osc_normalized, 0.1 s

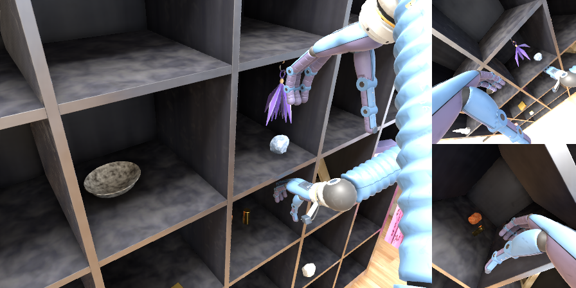R 855 167 172, 32 -8 -94, 95 -1 33, 67, tips 15 0 143, 23 82 142, 6 82 142, -10 84 137. L 618 394 678, 0 0 -100, -100 0 0, 116, tips 15 27 139, 23 -111 142, 6 -111 142, -10 -112 137. Camera 329 844 914, 69 -51 -52, -59 -81 1

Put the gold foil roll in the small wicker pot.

[0.119, 0.029, -0.071, 0.009, -0.007, -0.007, -0.16, 0.000, 0.000, 0.000, 0.000, 0.000, 0.000, 0.000, 0.000, 0.000, 0.000, 0.000, 0.000, 0.000, 0.000, 0.000, 0.000, 0.000, 0.000, -1.00, 0.000, 0.000, 0.000, 0.000, 0.000, 0.000, 0.000, 0.000, 0.000, 0.000, 0.000, 0.000]
